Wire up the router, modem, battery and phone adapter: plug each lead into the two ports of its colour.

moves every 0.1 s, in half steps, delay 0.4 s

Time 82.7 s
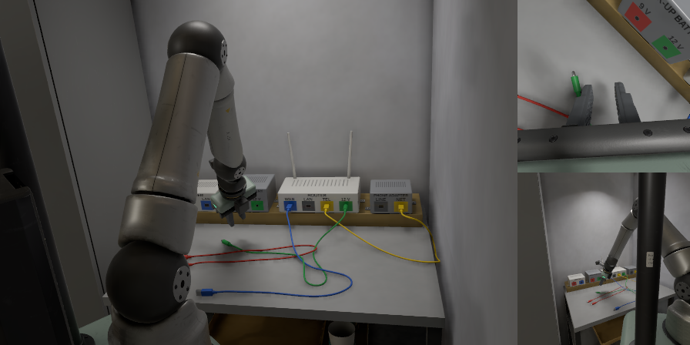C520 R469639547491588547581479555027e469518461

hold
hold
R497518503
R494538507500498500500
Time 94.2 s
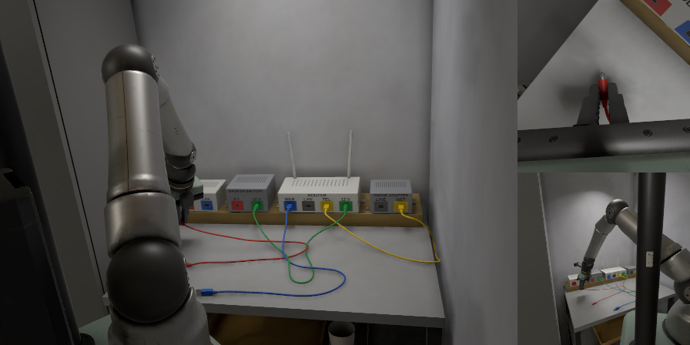C520 R431639556483594530587500549010e438526469

R498508541500540500500
R501512529500522500500
R502512517500508500500
R502506509
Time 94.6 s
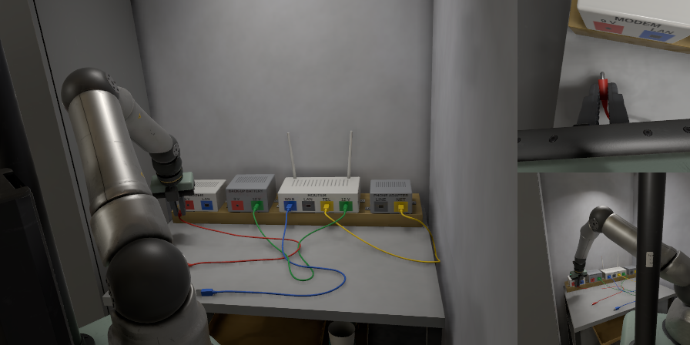C520 R429637567501594535600500497010e417535470

R501502504
hold
hold
R501500502
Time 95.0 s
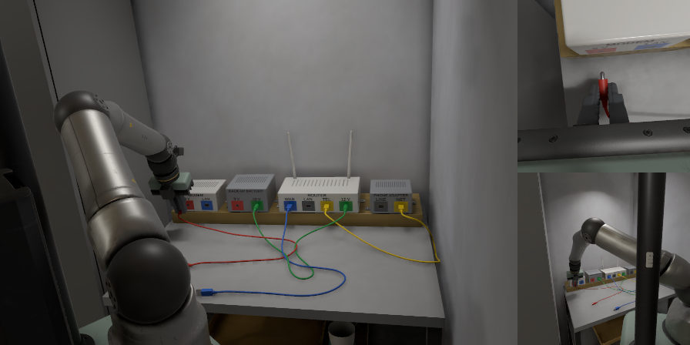C520 R429639573508594534597500477010e412544473

R502500507
R504500509
R504500509
R502500511
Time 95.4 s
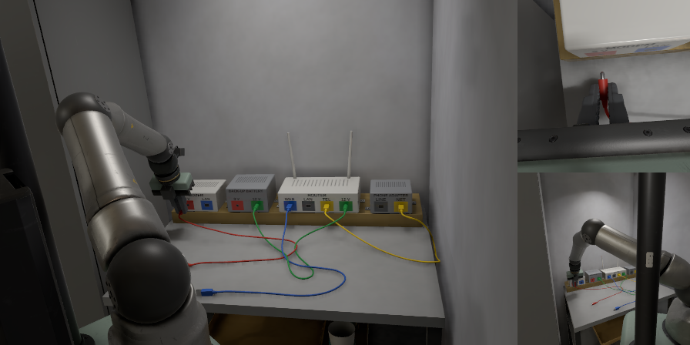C520 R429640574508594534597500477010e412545474

R502500511
R503500511
R503500511
R503500511
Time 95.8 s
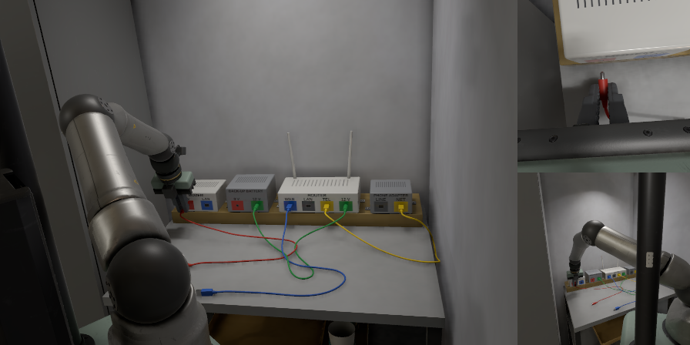C520 R430640576508594534597500477010e413546475

R502500511
R502500511502500500500
R501500513
R503500515502500499500
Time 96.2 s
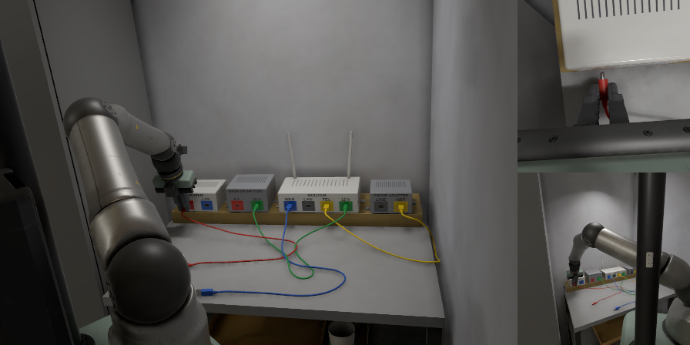C520 R430640578508594534597500477010e414548476

R504500515
R505500520504500499500
R506500524
R505500522
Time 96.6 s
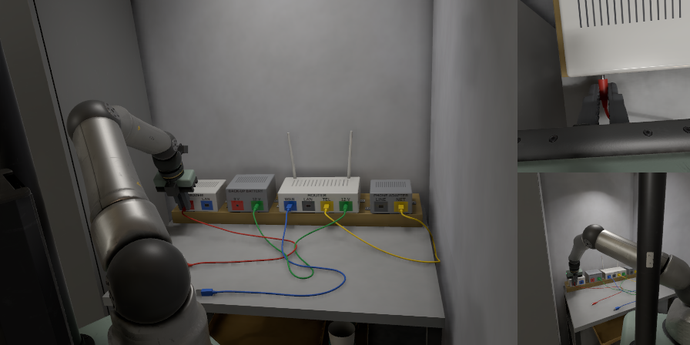C520 R431640580508594534597500477010e415550478

hold
hold
R502500509504500499500
R501500502502500500514
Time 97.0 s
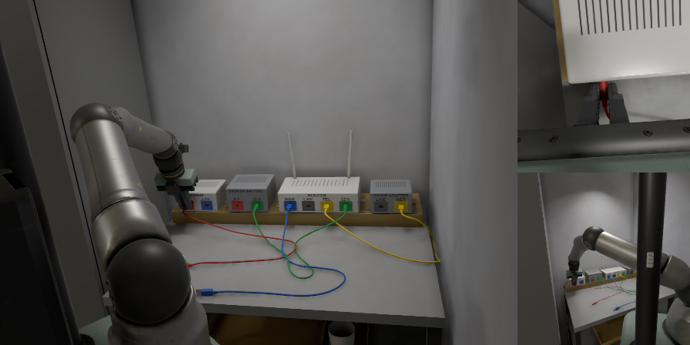C520 R431640581508594533597500477010e416551479

hold
R500500500
hold
hold
R502500500
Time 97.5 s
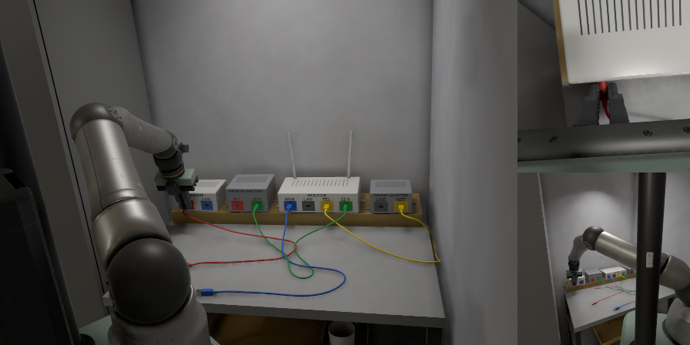C520 R431640581508594533597500477019e416551479

hold
hold
hold
R499490496
R498480489500496500500
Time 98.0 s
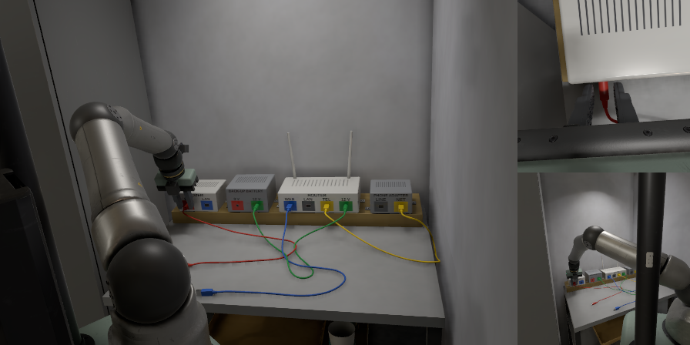C520 R431640581508594534597500477024e416551479

R499470477500488500500
R501470463500478500500
R502476449500464500500
R506488440500452500500
R509500430500442500500e558432471
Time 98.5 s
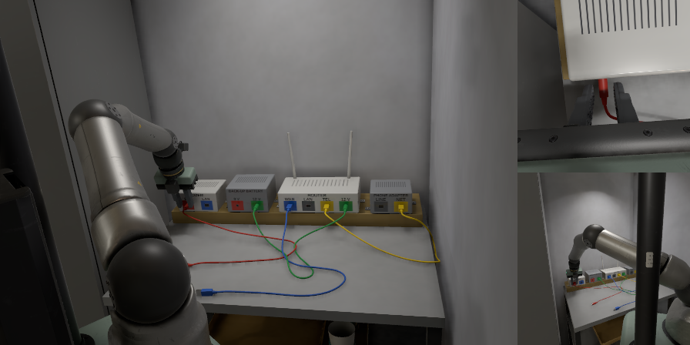C520 R431638580507594534598500478024e416548477

R508508424500434500500e570438476
R509510420500428500500
R511510420500428500503
R511512420498428500500
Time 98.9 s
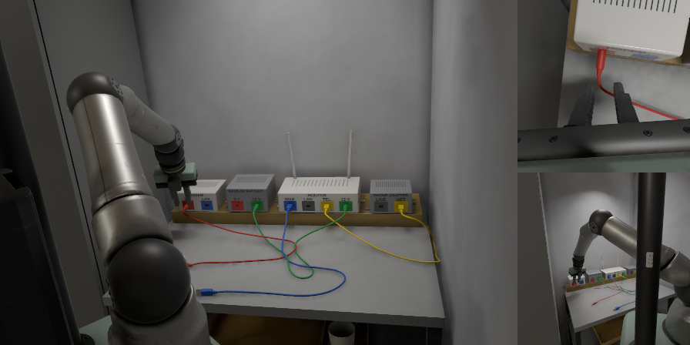C520 R432633570498594535600500505024e422534471

R512512418498428500500
R514512417500428500500
R514512417500428500500e549486485
R514512419498430500500e536492488
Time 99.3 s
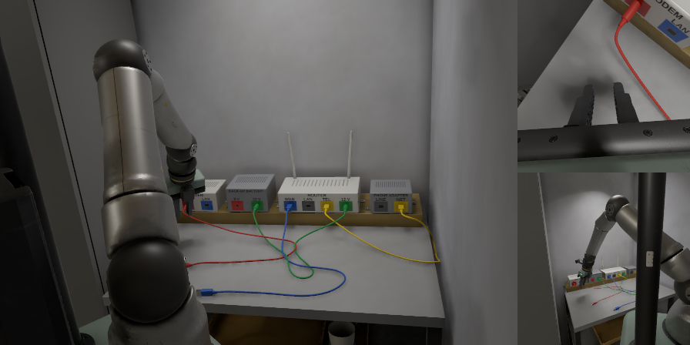C520 R434635552481594530584500554027e440522466

R513510423498434500500e531492489
R513508439500448500500e525496492
R507506463500466500500
R502504482498484500500
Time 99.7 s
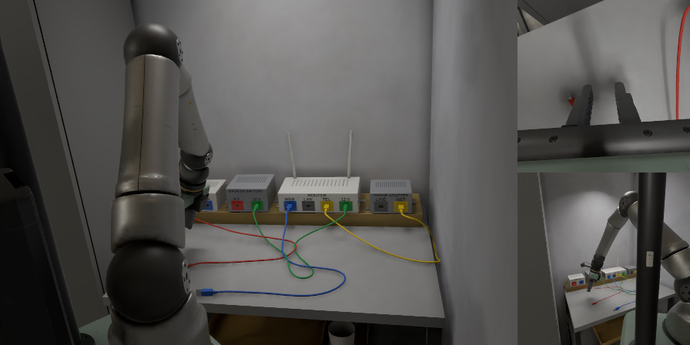C520 R437637534469594515543499590027e453517462

hold
R502500500500500500500
hold
R500500500
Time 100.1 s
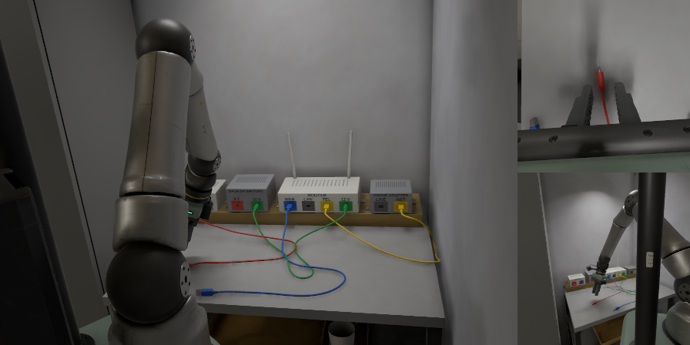C520 R439639520466594502505500600027e459516460

R498504500
R496518501
R491536502
R489552502
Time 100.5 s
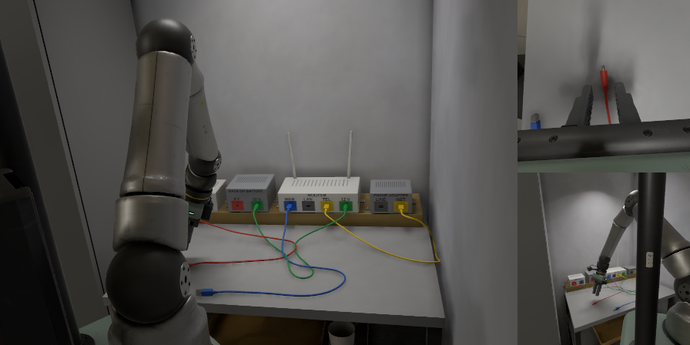C520 R439639520466594501503500600027e459516460

R488558499
R492546500
R498528500
R500512500
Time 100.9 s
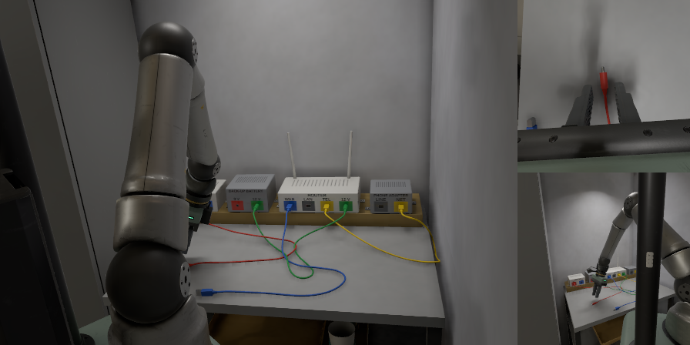C520 R438644520466594501503500600027e459518462

R498504500
hold
R500500500500500500473
hold
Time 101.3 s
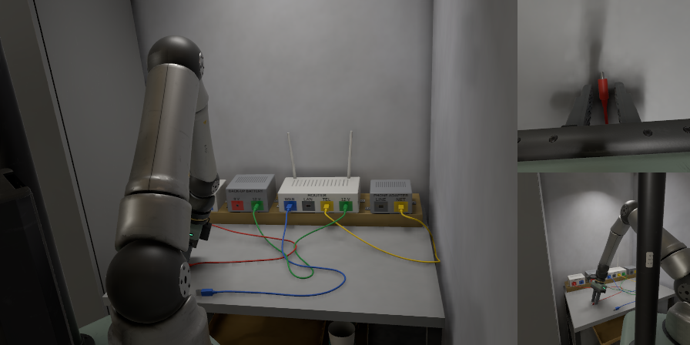C520 R436653520466594501503500600027e461524468

hold
hold
hold
hold
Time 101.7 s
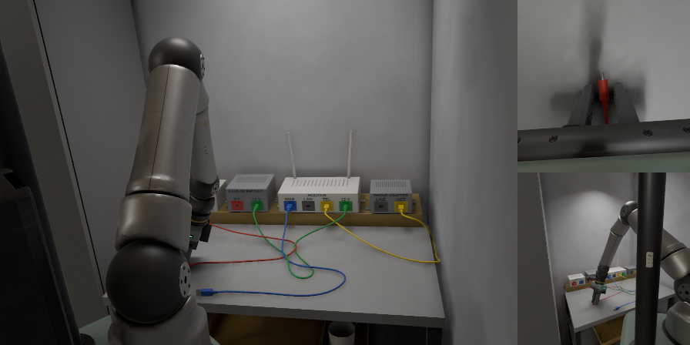C520 R436654520466594501503500600011e461524469

R500488500
R503474505500504500500
R511464515500518500500
R520460529500536500500e486478480
R528464546500554500500e483484486
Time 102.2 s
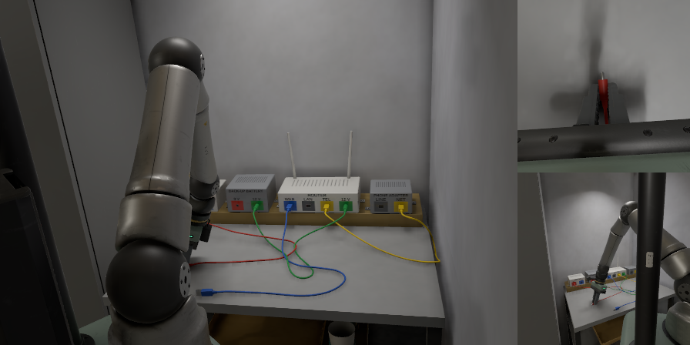C520 R436654520466594501503500600011e461524469

R535474558500566500500e485492494
R543482562500572500500e482498498
R543484562500574500500e475500502
R543484562500574500500e468504505
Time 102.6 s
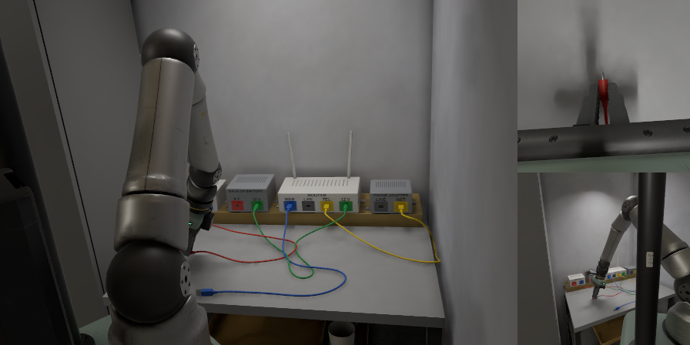C520 R439646525467594508523500597011e459520465

R545484562500576500500e461508509
R545486560500576500500e452514513
R543488560500574498500e442520517
R544490558500574498500e435530521
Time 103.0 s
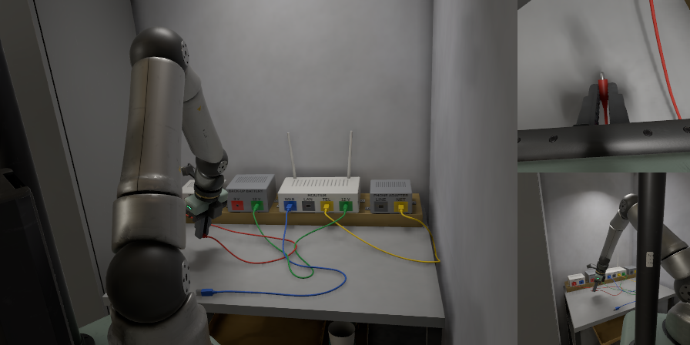C520 R448641538475594524571500571011e455519464

R544490556502572500500e432540525
R538498555502560500500e443548529
R529508548500544498500e461550532
R518512535500526500500e482538524
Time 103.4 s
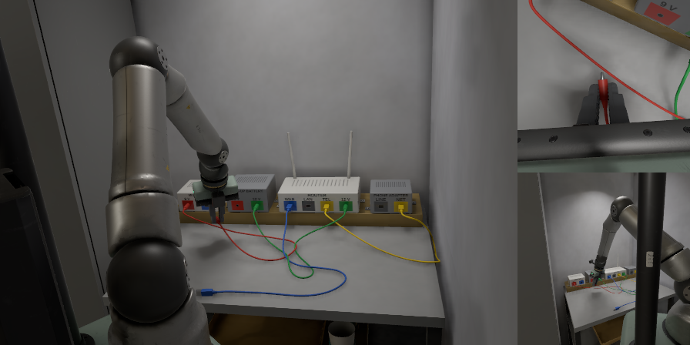C520 R458638552493594533598500521011e444522467

R509512521500510500500
R504508509
hold
R500500500502500500500
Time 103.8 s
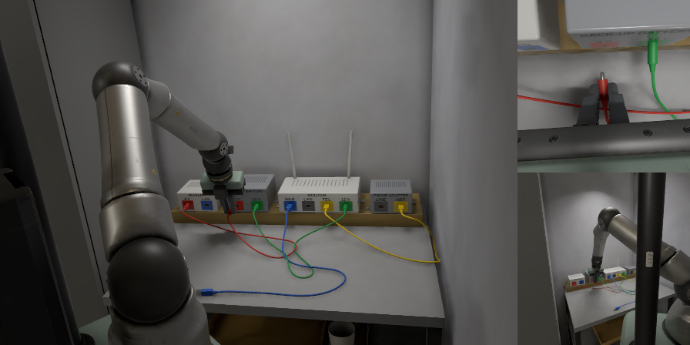C520 R466639563507594534598500480011e432532473

hold
hold
hold
R501500504498500500500
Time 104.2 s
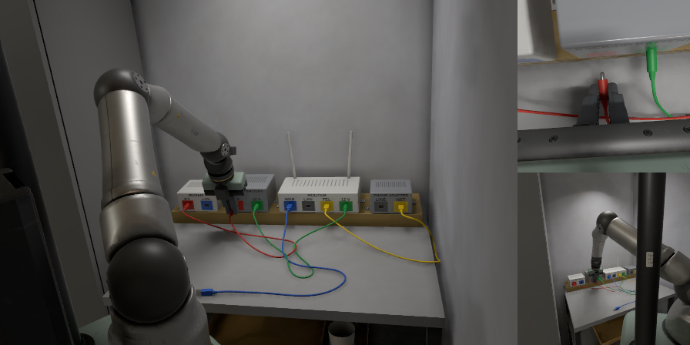C520 R467640565508594534597500478011e432536476

R502500509
R503500511
R504498509
R502498511
R502500511
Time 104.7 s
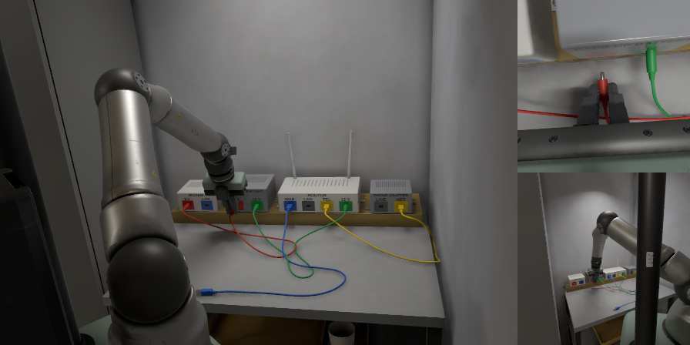C520 R467640566508594534597500478011e432536476

R503502511
R503500511
R502500511
R502500511
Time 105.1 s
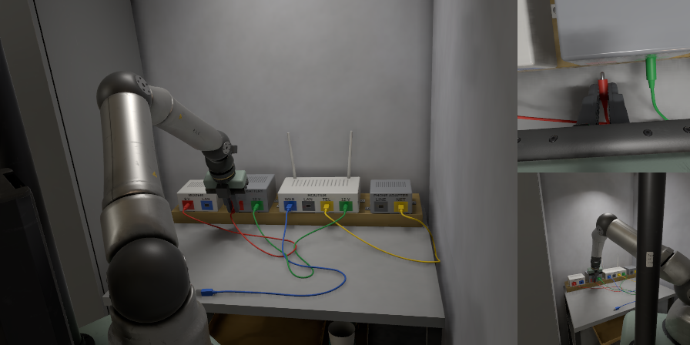C520 R467640568508594534597500478011e432538477

R503500511502500500500
R503500513
R503500515
R504500517504500499500
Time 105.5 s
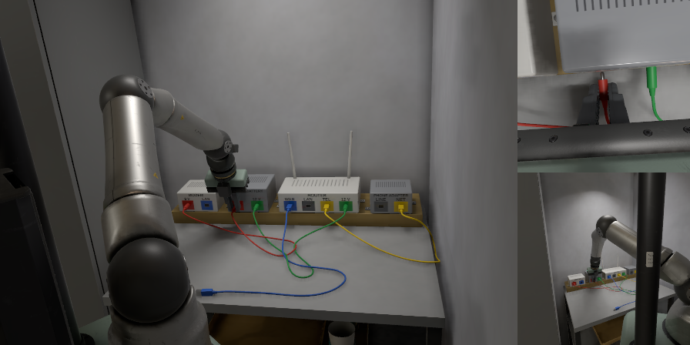C520 R468640570508594534597500478011e433540478

R505500522
R505500524
hold
hold
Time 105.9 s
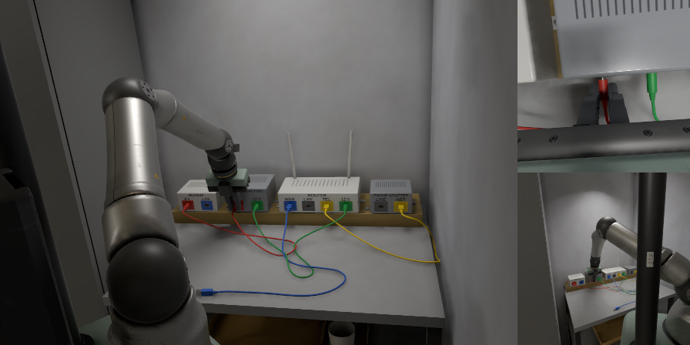C520 R468640571508594533597500477011e434541479

R502500509502500499500
R500500502502500499514
hold
R500500500500500500500
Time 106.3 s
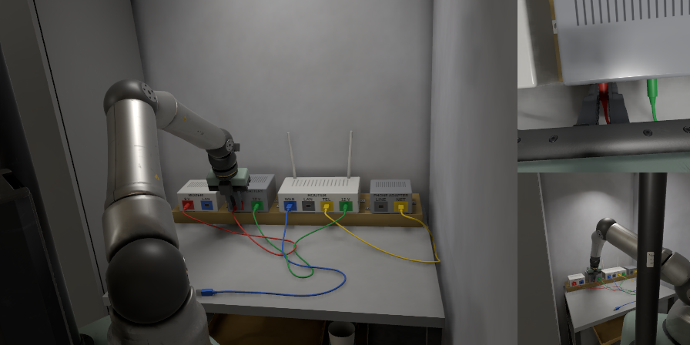C520 R469640573508594533597500477011e434542480

hold
hold
hold
R499490496
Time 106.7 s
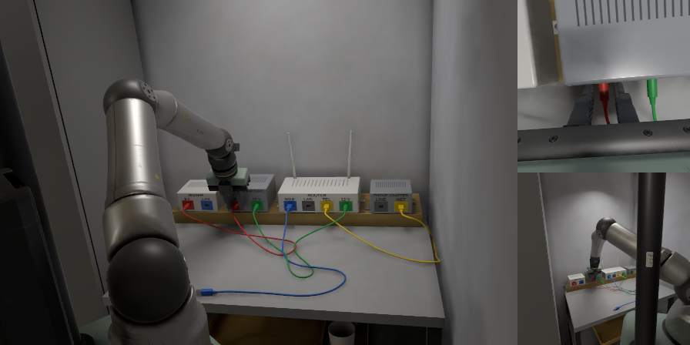C520 R469640573508594534597500477025e434541480

R497480489502498500500
R494472472503490503500
R494470455505480503500
R495476435509466506500
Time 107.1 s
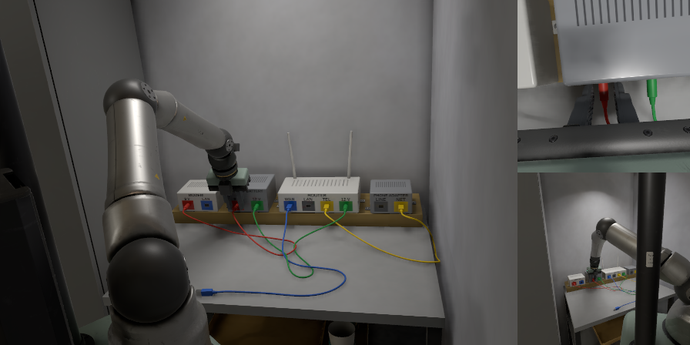C520 R469640573508594533597500477025e434541480

R491490418510456509500e581422446
R492502405512446509500e605432441
R488510396516438512500e625448442
R490510390518434512500e627464442
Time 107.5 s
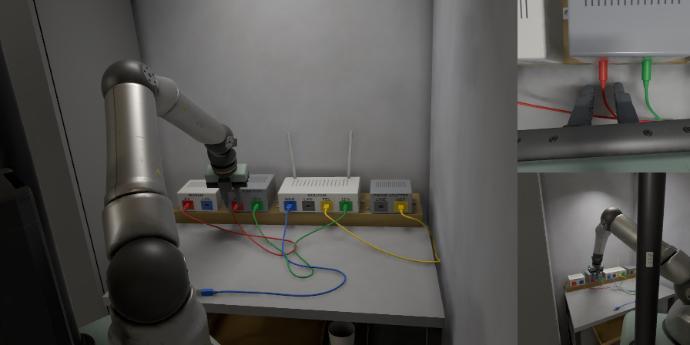C520 R467634565502593537599502489025e436532474

R488510388518434512500
R489512386518432512500
R489512384517432514500
R489512382515432514500
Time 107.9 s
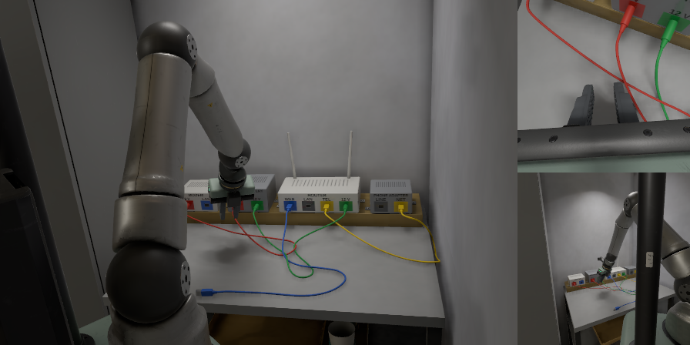C520 R465635543477588543594509532025e459517461

R490514380515432514503
R492514381515432514500e543514492
R495514386516434512500e536514496
R495512410512448511500e529514501
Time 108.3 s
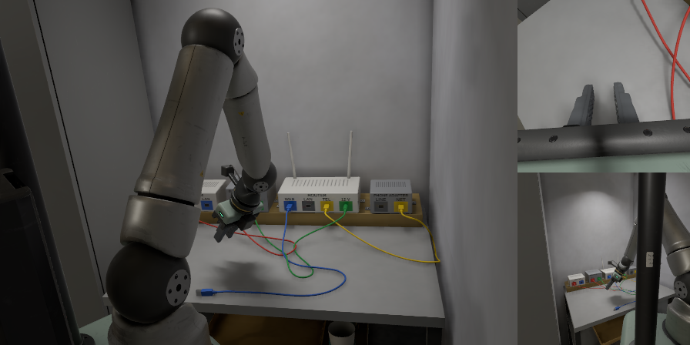C520 R463637517449579535566509575025e480514451

R498508440506466508500
R502506467
R500502490500494502500
hold
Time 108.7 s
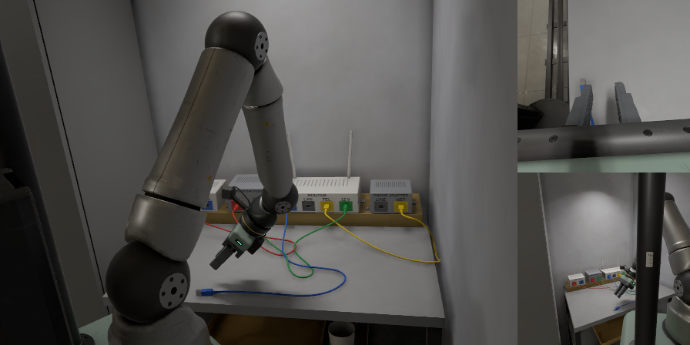C520 R461640492431571514522502598028e489516448

R500500500500500500500
hold
R500502500
R491514502
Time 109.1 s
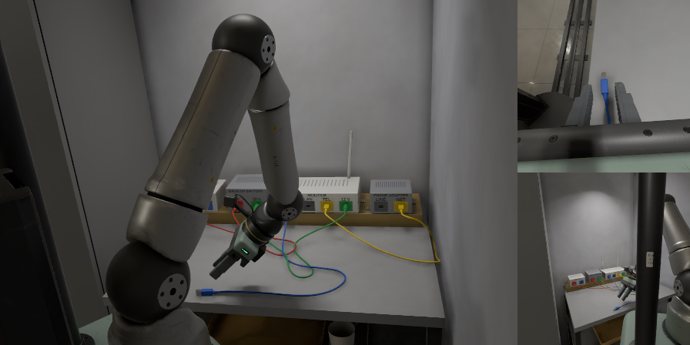C520 R461640487427568508510500599028e492517448

R483530502
R477544503
R473550502500498500500
R482542500
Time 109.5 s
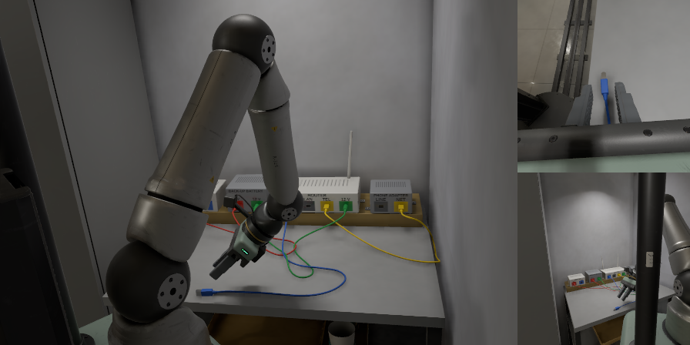C520 R460641487427568508511500599028e492517448

R492528500
R498514500
hold
hold
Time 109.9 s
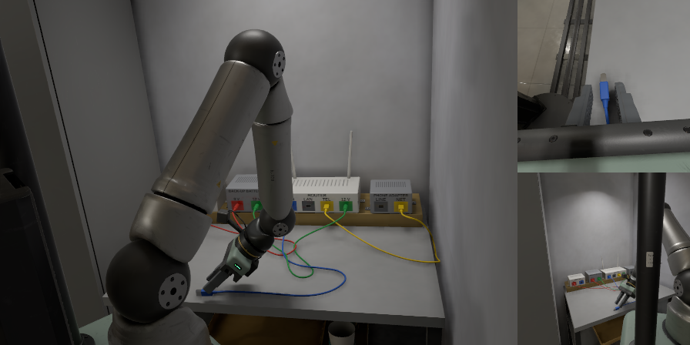C520 R455650487427568507510500600028e496524453

R500500500500500500472
hold
hold
hold
hold
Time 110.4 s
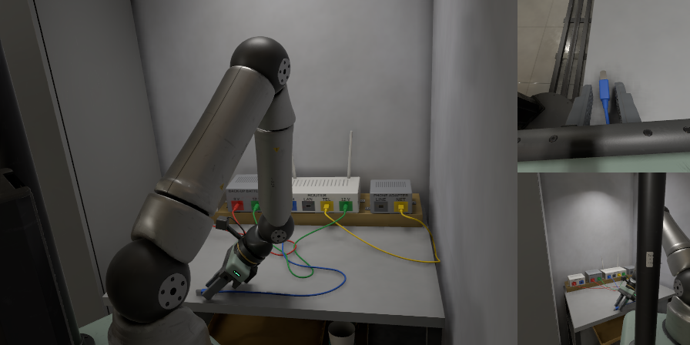C520 R455653487427568507510500600028e498527455

hold
R500488502
R499474506498504501500
R495462521491512510500e485484494
R490458543485522521500e493498504
